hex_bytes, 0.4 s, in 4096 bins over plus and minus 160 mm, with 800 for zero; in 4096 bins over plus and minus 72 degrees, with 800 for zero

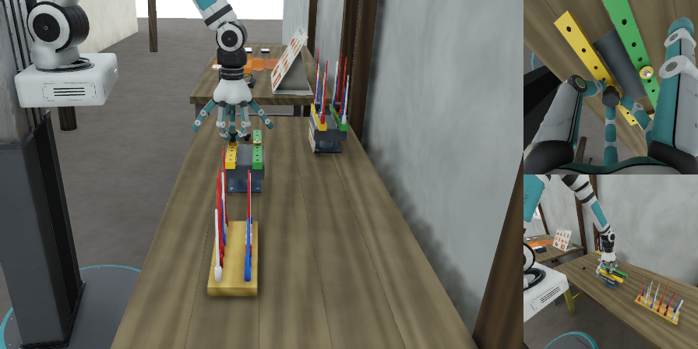R -72 407 1152, 0 100 0, 10 0 -100, 33, tips 0 -25 147, 106 -34 136, 15 20 147, -14 19 146, -100 -33 139. Base. Camera 561, 1 42 91, 100 -2 0

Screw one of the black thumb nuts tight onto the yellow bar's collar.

7F88047F88088082FDC9A8008008008367ED7D68008008007FD80E7FF7B97E47C8800800800
